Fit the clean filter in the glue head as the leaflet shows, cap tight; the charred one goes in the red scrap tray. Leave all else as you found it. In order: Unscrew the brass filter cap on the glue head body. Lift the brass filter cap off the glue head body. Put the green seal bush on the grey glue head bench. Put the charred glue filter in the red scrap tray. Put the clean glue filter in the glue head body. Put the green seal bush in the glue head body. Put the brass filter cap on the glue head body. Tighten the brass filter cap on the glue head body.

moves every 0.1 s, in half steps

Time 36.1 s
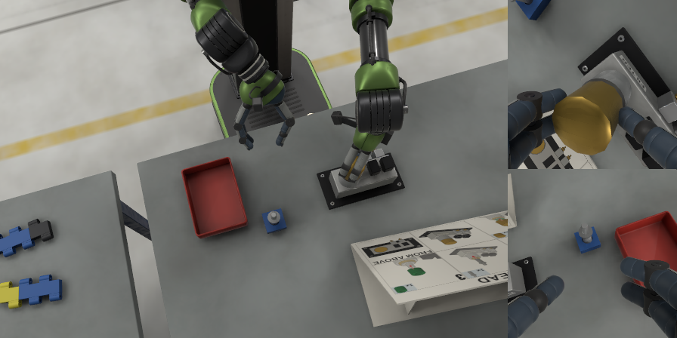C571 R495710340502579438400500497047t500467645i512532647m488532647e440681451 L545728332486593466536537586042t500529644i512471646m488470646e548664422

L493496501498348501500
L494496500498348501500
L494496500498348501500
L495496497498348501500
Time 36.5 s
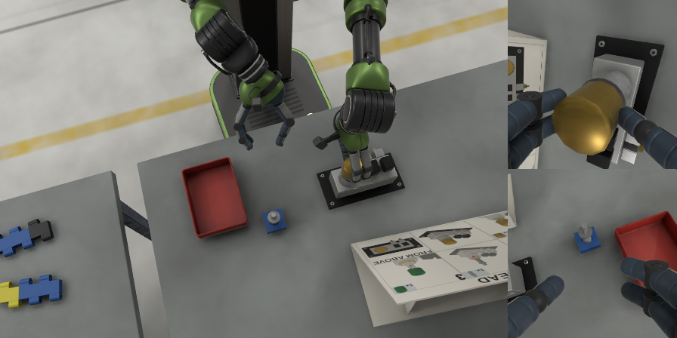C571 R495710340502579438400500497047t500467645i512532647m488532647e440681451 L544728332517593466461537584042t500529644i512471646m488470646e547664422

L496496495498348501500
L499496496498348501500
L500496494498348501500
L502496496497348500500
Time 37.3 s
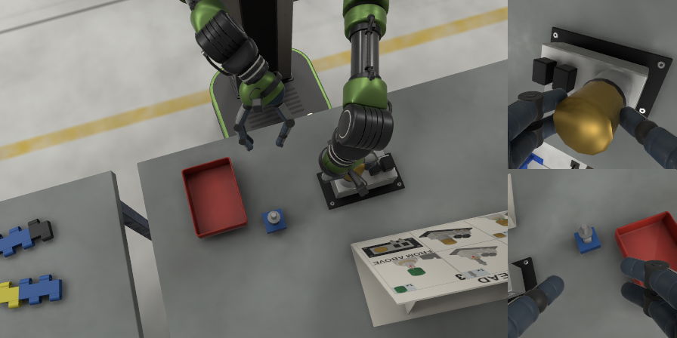C571 R495710340502579438400500497047t500467645i512532647m488532647e440681451 L544728330532593520420537453042t500530644i512471646m488471646e546658414

L507490499499352498500
L507488499499366498500
L506486500499390498500
L504490502499426498500
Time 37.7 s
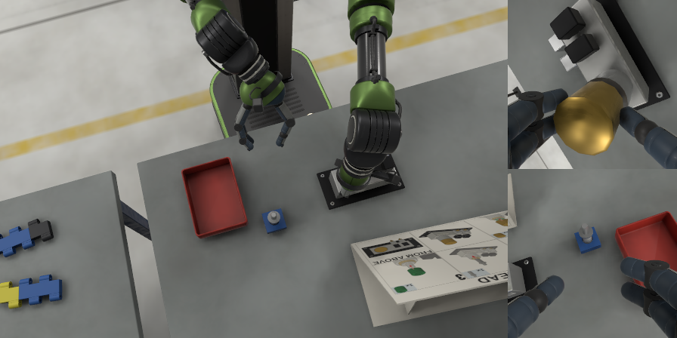C571 R495710340502579438400500497047t500467645i512532647m488532647e440680451 L545727330511593536470538412041t500530644i512472646m488471646e547656412

hold
hold
hold
hold
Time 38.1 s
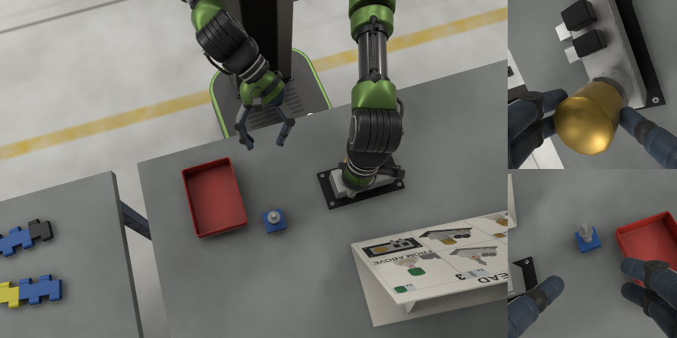C571 R495710340502579438400500497047t500467645i512532647m488532647e440680451 L545727330508593537480537409041t500530644i512472646m488471646e547656412

hold
L500478503
L500460503
L500440503
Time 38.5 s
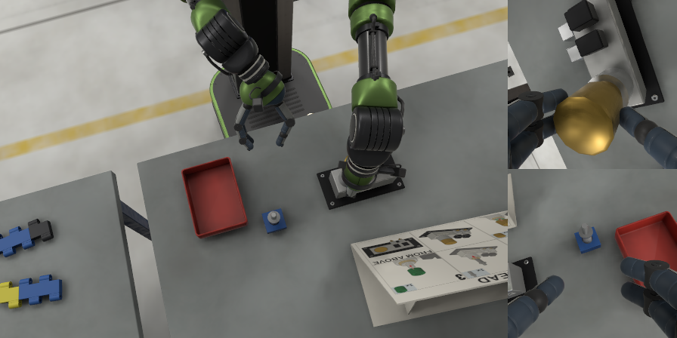C571 R495710340502579438400500497047t500467645i512532647m488532647e440680451 L544723330508593536480537409041t500530644i512472646m488471646e547656412

L504430505499502498500
L515430514493508495500t500467487
L529440525485518492500
L542458535478526487500
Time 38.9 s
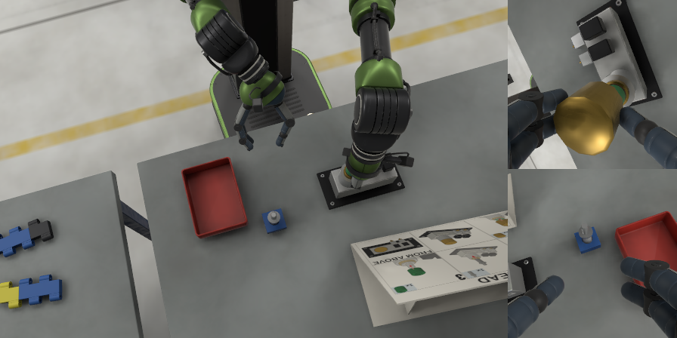C571 R495710340502579438400500497047t500467645i512532647m488532647e440680451 L547714332512594531476533409041t500530644i512472646m488471646e547659416

R505498503 L550472542474530485500
R524502503500494500500 L552484545473532484500
R551506501501488502500 L554490546471532485500
R585514497504480502500 L554494546471532485500
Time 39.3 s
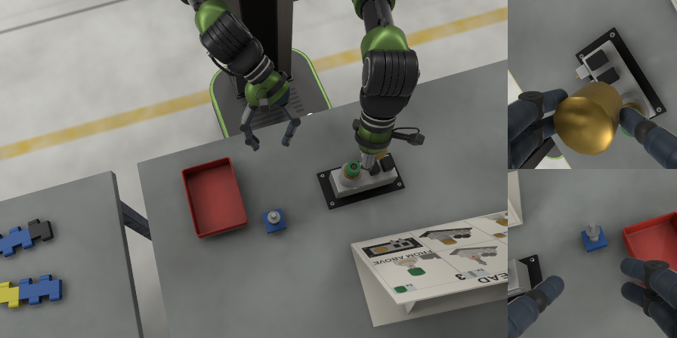C571 R500711340504579439400500493047t500467645i512532647m488532647e440681450 L556711338524596513462522410041t500530644i512472646m488471646e549669430

R614520494506474500500 L554494543473532484500
R631522492506470500500 L554494543473532484500
R639524493506468500500 L554494543471532482500
R641524494507468502500 L552494545470532484500
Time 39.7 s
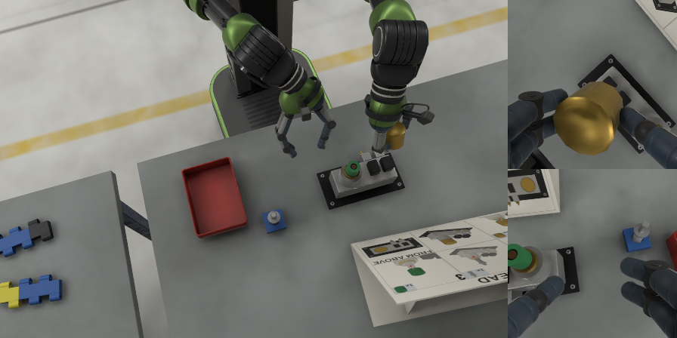C571 R520715338513581442403499478047t500467645i512532647m488532647e446682439 L564711344534594493448512415041t500530644i512472646m488471646e551676445

R639522495507468502500 L554494546470532484500
R621518496506472500500 L554494546471532485500
R598514497504476499500 L554496546473532484500
R561508500 L552496545473532484500
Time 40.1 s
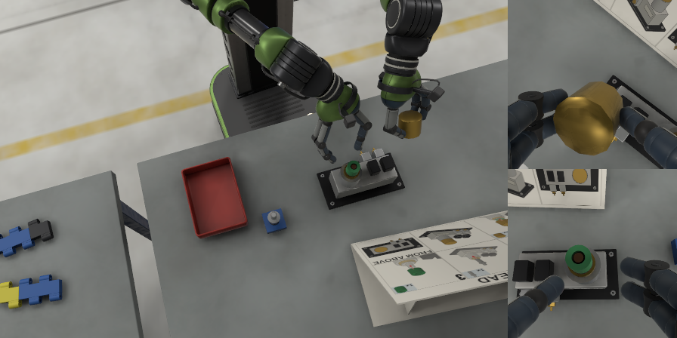C571 R540718338520583447407499464047t500467645i512532647m488532647e455681427 L573710351538588471434504425041t500530644i512472646m488471646e551680462

L550496542473530484500
R510500502 L543494537474526485500
L533494529480520489500
L520496520488514492500
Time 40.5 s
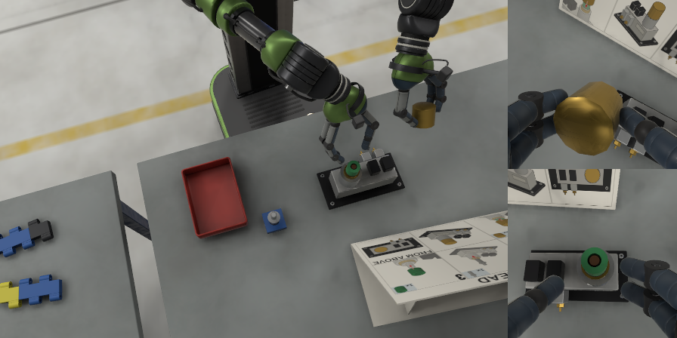C571 R542718338522583448408500462047t500467645i512532647m488532647e457680425 L580710356539580455424500435041t500530644i512472646m488471646e550682474

hold
L504498505
hold
hold
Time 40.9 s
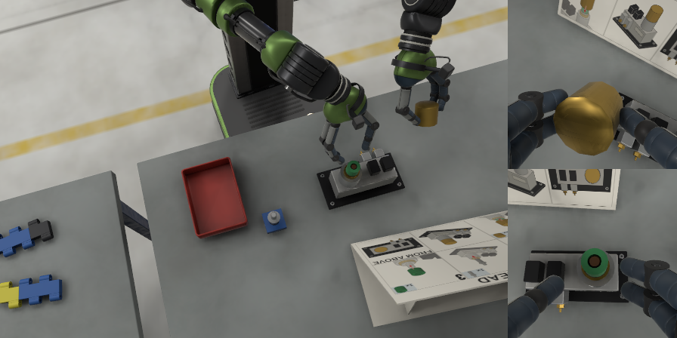C571 R542718338522583448408500462047t500467645i512532647m488532647e457680425 L581710356539579453423500436041t500530644i512472646m488471646e550682476

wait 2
L497496503
R497498503
L496496501
hold
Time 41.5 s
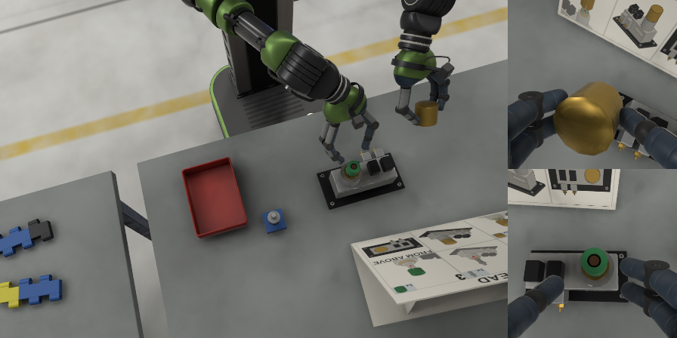C571 R542718338522583448408500462047t500467645i512532647m488532647e457680425 L581710357539579453423500436041t500530644i512472646m488471646e550682476

hold
hold
R502510496
R504522486
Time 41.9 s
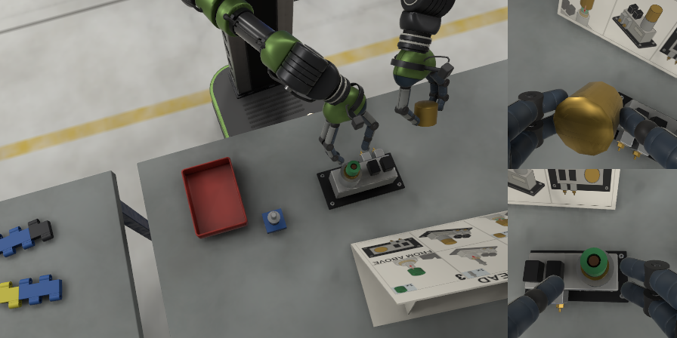C571 R542719338522583448408500462047t500467645i512532647m488532647e457680425 L581710356539579453423500436041t500530644i512472646m488471646e550682476

R507534478
R509540474
R509538476
R507532481
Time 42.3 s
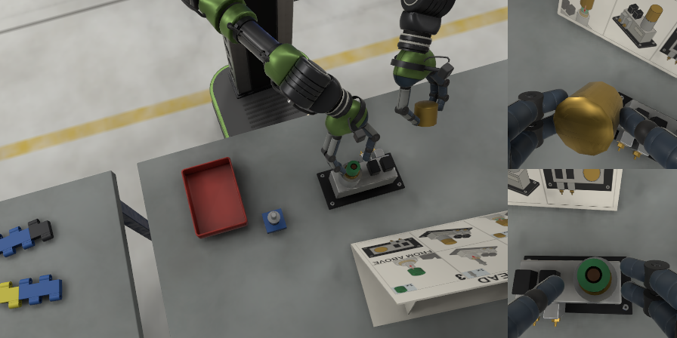C571 R544725334522583448408500462047t500467645i512532647m488532647e460679422 L581710356539579453423500436041t500530644i512472646m488471646e550682476

R504520489 Lt500468488i500526490m500528490
hold
hold
hold
hold
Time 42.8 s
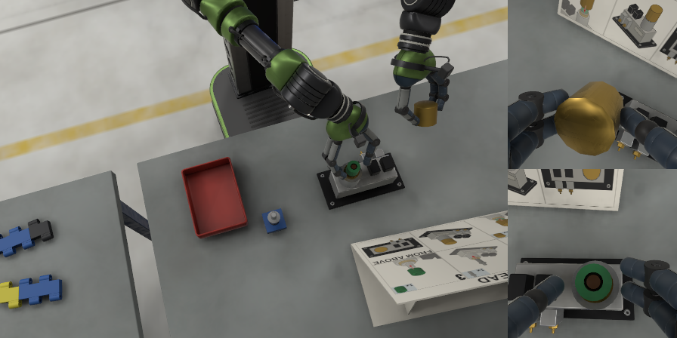C571 R544727332522583448408500462047t500467645i512532647m488532647e461679421 L581710357539579453423500436041t500530645i512472645m488472646e550682476

Rt500508500i500491500m500491500
Rt500512500i500488500m500488500
Rt500512500i500487500m500487500
Rt500505500i500496500m500496500
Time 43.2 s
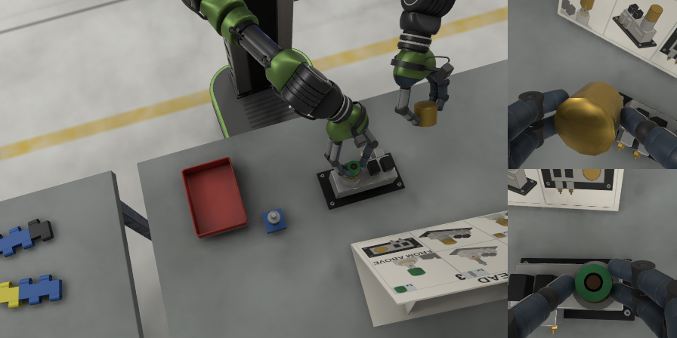C571 R544727332522583448408500462025t500479645i512520647m488520647e461679421 L581710356539579453423500436041t500530645i512472645m488472646e550682476

Rt500505499i500495499m500495499
Rt500510496i500492497m500491497
Rt500511496i500491497m500490497
hold
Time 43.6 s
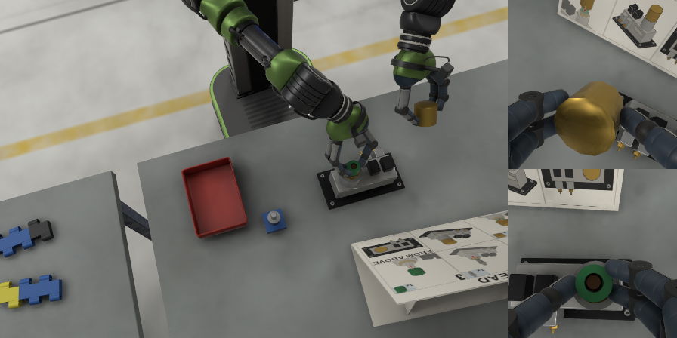C571 R544727332522583448408500462021t500481644i512519646m488518646e461679421 L581710356539579453423500436041t500530645i512472645m488472646e550682476

R497490503t500510497i500491497
R498476501m500491497
R498458501i500490497
R498442501t500511496
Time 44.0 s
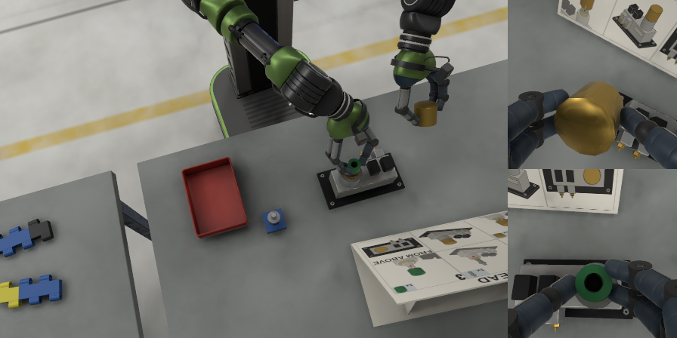C571 R544724332522583448408500462021t500481645i512518646m488518646e460679421 L581710356539579453423500436041t500530645i512472645m488472646e550682476

R480438501500504500500
R446446502500510500500m500490497
R413474504501514502500t500512496i500490497
R392510504501518502500i500489497
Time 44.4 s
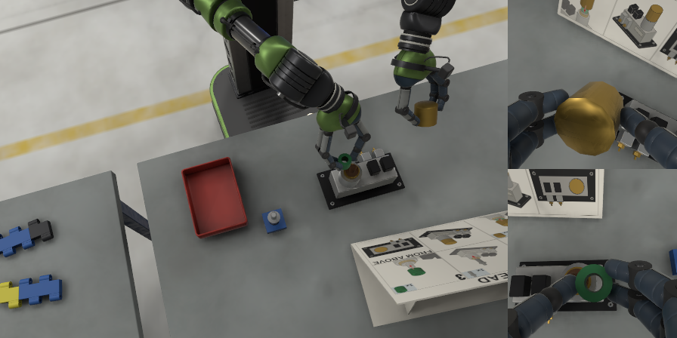C571 R536716332519583447406500466020t500481644i512519646m488518646e458680423 L581710356539579453423500436041t500530645i512472645m488472646e550682476

R391544502500518500500t500513495i500488496m500489496
R398574502500518500500t500514495m500488496
R411592501498516501500
R420606503498516501500 L500498503
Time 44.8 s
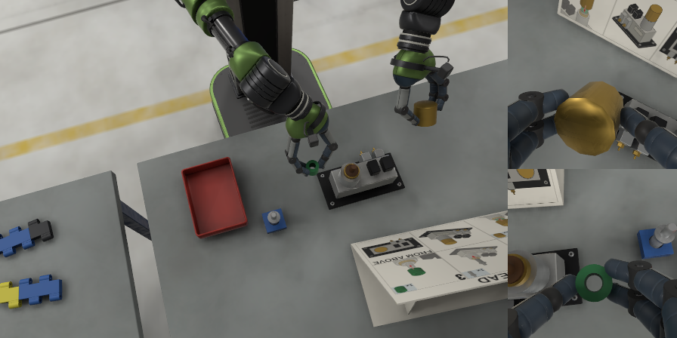C571 R520728332514583446403500475020t500481644i512518646m488518646e451681431 L581710357539579453423500436041t500530645i512472645m488472646e550682476

R429612504498514501500
R437614504500512500500
R446608505500510500500
R457596503500508500500
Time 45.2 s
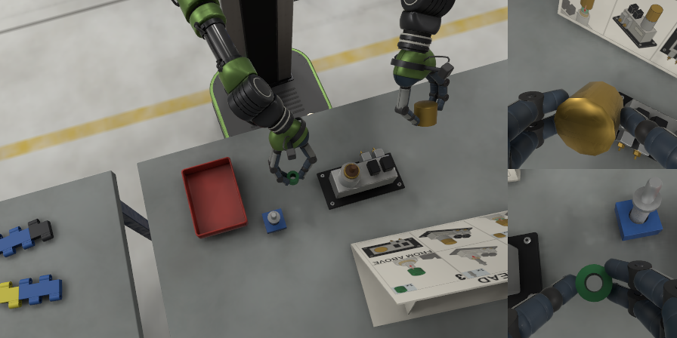C571 R510746332510583445402500482020t500481644i512518646m488518646e448682434 L581710357539579453423500436041t500530645i512472645m488472646e550682476

R470580502
R481562503
R490542501
R494524502
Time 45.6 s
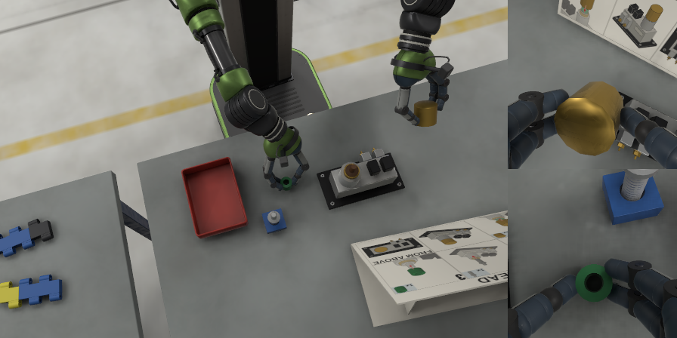C571 R507756332509583445401500483020t500481644i512518646m488518646e449682433 L581710357539579453423500436041t500530645i512472645m488472646e550682476

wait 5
R501500502
hold
hold
hold
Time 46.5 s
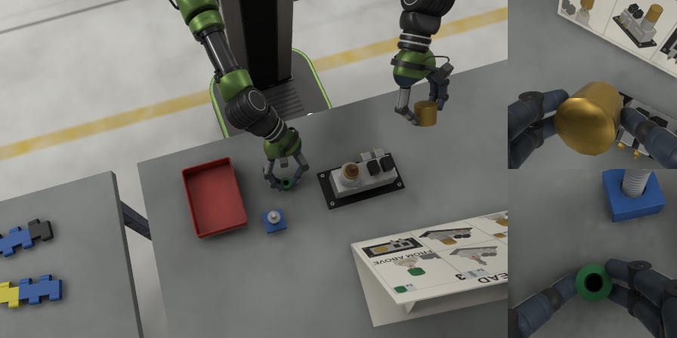C571 R507757332509583445401500483020t500481644i512518646m488518646e449681433 L581710357539579453423500436041t500530645i512472645m488472646e550682476

Rt500510497i500490497m500491497
Rt500503499i500497499m500497499
Rt500499500i500501500m500501500
Rt500498500i500502500m500502500
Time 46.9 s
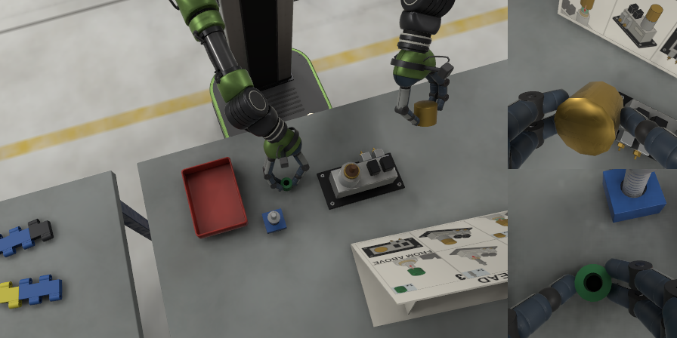C571 R507757332509583445401500483023t500479645i512519647m488518646e449681433 L581710357539579453423500436041t500530645i512472645m488472646e550682476

Rt500497500i500503500m500504500
Rt500497500i500504500m500505500
Rt500495500i500505500m500507501
Rt500497500m500508501
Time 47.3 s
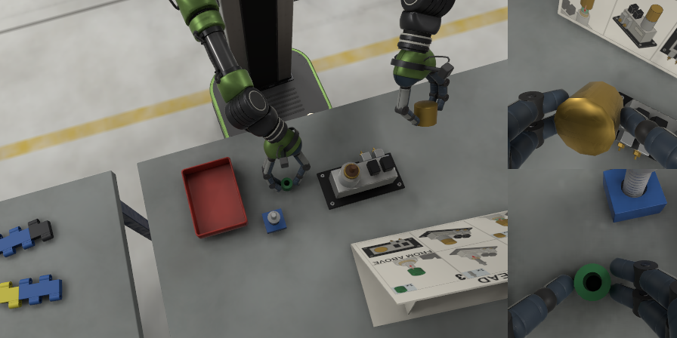C571 R507757332509583445401500483030t500476645i512523647m488522646e449681433 L581710357539579453423500436041t500530645i512472645m488472646e550682476

Rm500507501
Rm500506501
R498496501m500505501
R498476501t500499501
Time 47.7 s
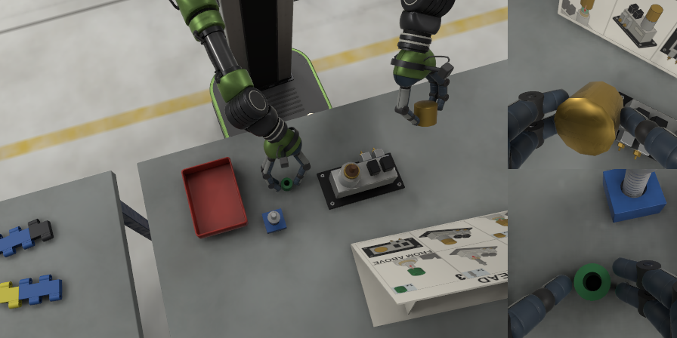C571 R507757332509583445401500483035t500474645i512525647m488528647e449681433 L581710357539579453423500436041t500530645i512472645m488472646e550682476

R501450502
R516416500505502503500m500499500
R534392499512504508500m500497500
R551380498520504511500
